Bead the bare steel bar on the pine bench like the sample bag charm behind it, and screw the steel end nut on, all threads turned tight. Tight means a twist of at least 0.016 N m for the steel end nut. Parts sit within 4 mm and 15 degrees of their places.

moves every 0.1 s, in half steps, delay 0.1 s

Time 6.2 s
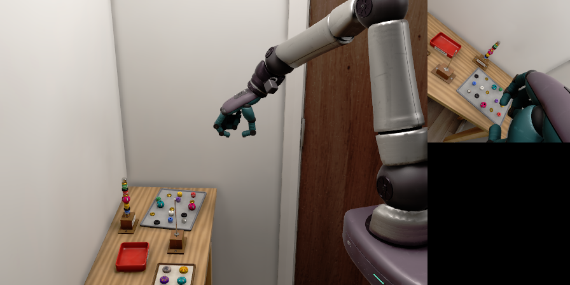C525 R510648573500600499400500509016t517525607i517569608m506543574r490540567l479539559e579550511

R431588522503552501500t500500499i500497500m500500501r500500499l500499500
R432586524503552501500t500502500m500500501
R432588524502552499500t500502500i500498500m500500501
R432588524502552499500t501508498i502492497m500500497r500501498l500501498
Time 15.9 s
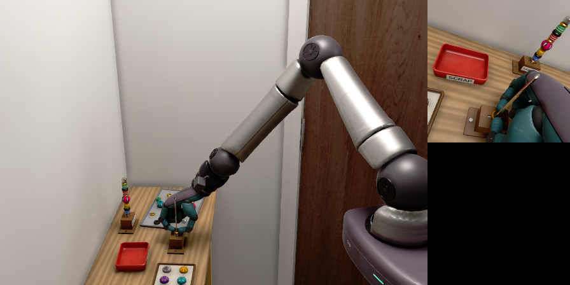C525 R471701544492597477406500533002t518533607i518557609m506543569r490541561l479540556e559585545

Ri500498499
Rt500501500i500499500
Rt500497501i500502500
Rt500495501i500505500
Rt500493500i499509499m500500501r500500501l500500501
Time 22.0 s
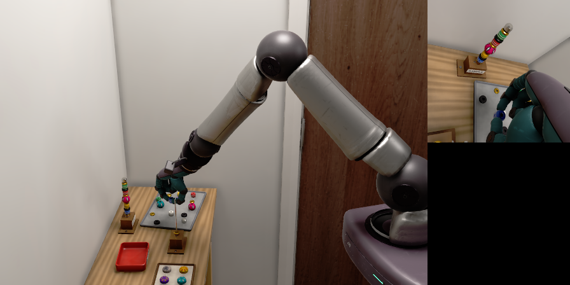C525 R467687560500600500420500560004t518533607i518559608m506544569r490541561l479540555e531572502

R518418433498454501500e574438491
R518420429498458501500e564444478
R518438433500468500500e551454472
R515458443500480500500e535468474
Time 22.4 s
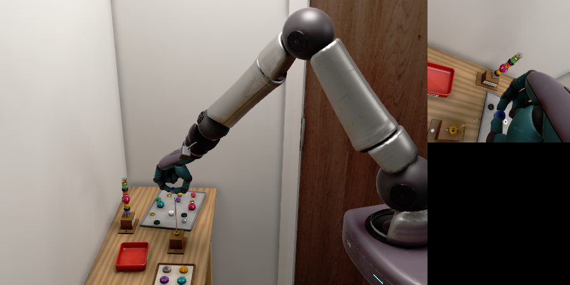C525 R470674550500600500408500539004t518533607i518559608m506544569r490541561l479540555e543561502

R509478462e521482481
R506490481e509492490
Re502498495
hold
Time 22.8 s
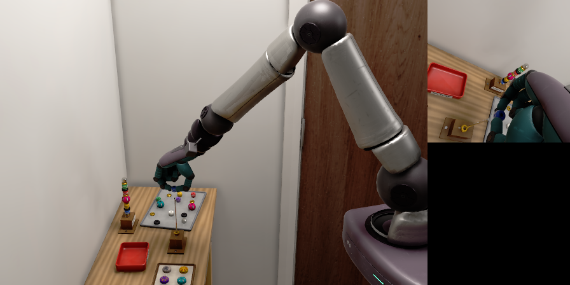C525 R471670543500600500406500533004t518533607i518559608m506544569r490541561l479540555e548557498

hold
R504508499
R503520497
R503526497
R503524497
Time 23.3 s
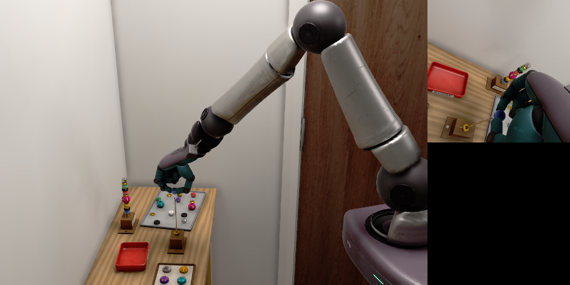C525 R471672543500600500406500533004t518533607i518559608m506544569r490541561l479540555e548557499

R503518497
R504518499
R503526501498500501500
R502536499494500502500
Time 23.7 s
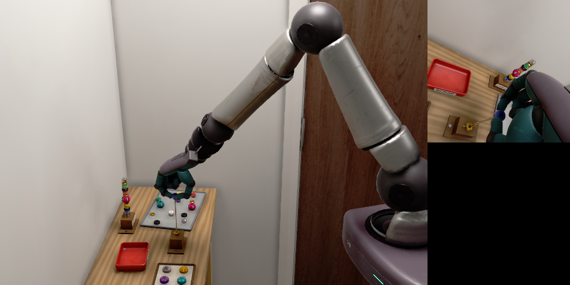C525 R471675543500600500406500533004t518533607i518559608m506544569r490541561l479540555e548559502

R503544501487500505500
R503546501479500508500
R503544503474500510500e519536589
R503542503472500511500e517540584
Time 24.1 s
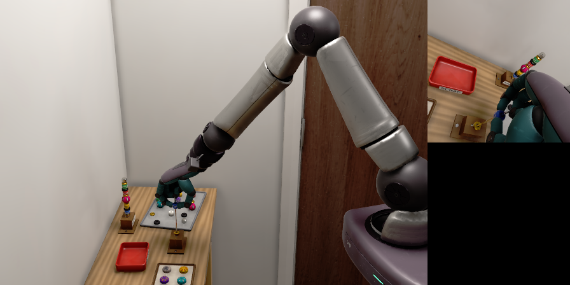C525 R471683543498600493406500533004t518533607i518559608m506544569r490541561l479540555e548562512

R503542501470500511500e515544580
R503544501473500512500e514548576
R503554501478500510500e511556575
R502562499486500508500e508560572
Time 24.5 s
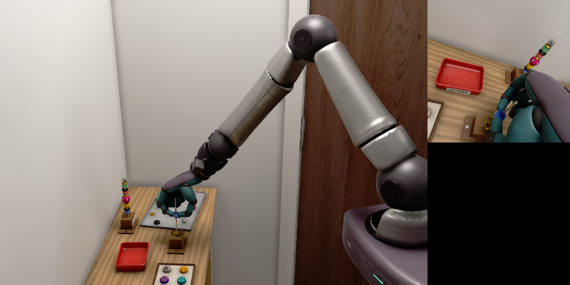C525 R471690543492597477406500533004t518533607i518559608m506544569r490541561l479540555e550569525

R502560499e506556562
R502548499496500501500e506546549
R502530499e505530530
Re504516516
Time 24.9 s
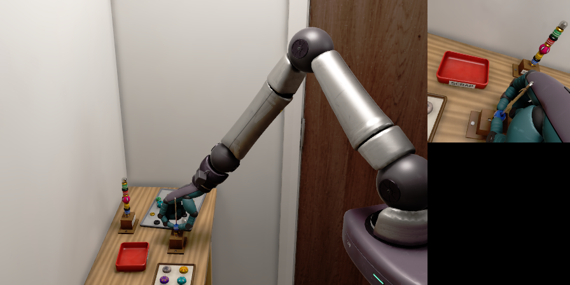C525 R471699542490596472406500533004t518533607i518559608m506544569r490541561l479540555e551578535

hold
hold
hold
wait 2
R501498497
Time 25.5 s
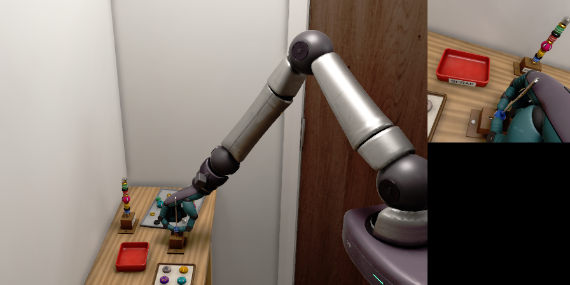C525 R471700543490596472406500533004t518533607i518559608m506544569r490541561l479540555e552580537

hold
hold
hold
Rt500501500i500499500
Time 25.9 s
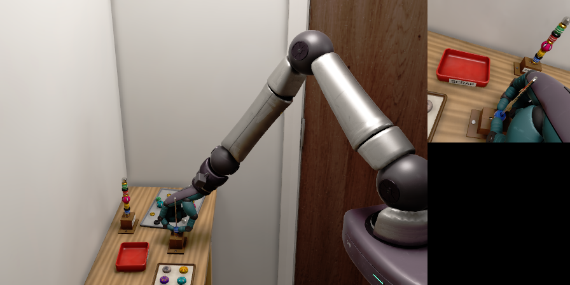C525 R471700542490596472406500533004t518533607i518559608m506544569r490541561l479540555e552580537

Rt500499500i500501500
Rt500497500i500503500
Rt500495500i500505499
Rt500493501i499507499m500500502r500500502l500500502
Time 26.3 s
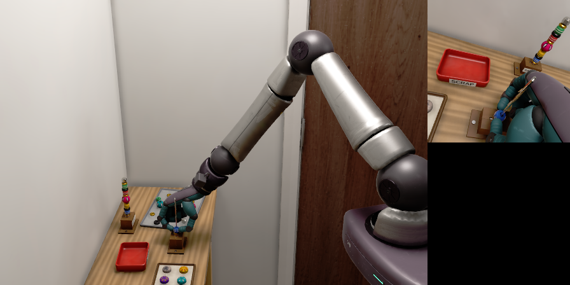C525 R471700542490596472406500533006t518531607i518561608m506544569r490541561l479540555e552580537

Rt499497500m500500504r500499503l500499503
Ri499503500
Rm500500503r500499503l500499502
R504498509
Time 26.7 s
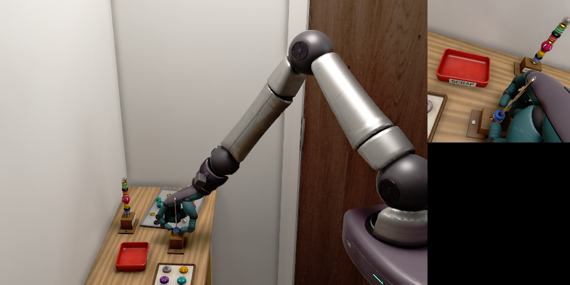C525 R471700542490596472406500533014t517527607i517567608m506544572r490540564l478539558e552580537

R504496522502502499500m500500502l500500501
R497494542506508498500t500501500
R486492559511516494500r500500501
R474494566517524489500l501500501
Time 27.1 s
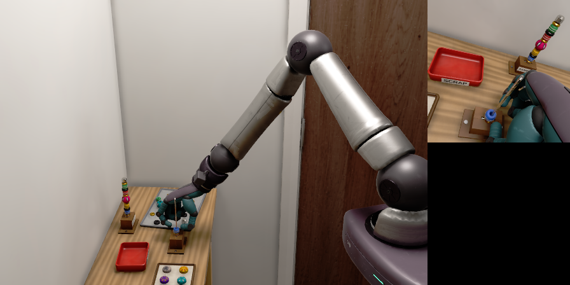C525 R470700547490596474406500535013t517527607i517567608m506544574r490540565l478539559e551579536

R460496564521530488500
R454498560525534486500
R451500557525534486500
R449502558525534488500
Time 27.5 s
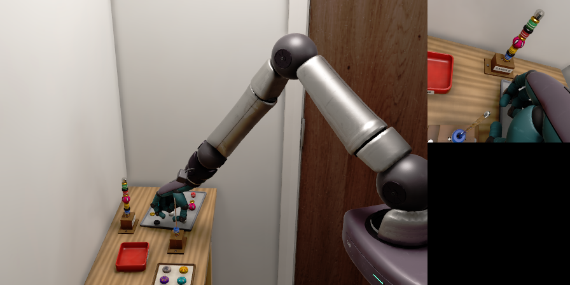C525 R465700558494599486413502550013t517528607i517567608m506544574r490540566l479539560e541579528

R447506557524530489500
R453508552521524492500
R464512541
R478508527507508497500
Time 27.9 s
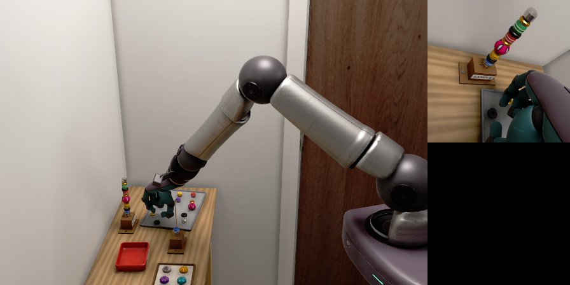C525 R457702567499600498422501563013t517528607i517567608m506544574r490540566l479539560e523586508

hold
hold
hold
hold
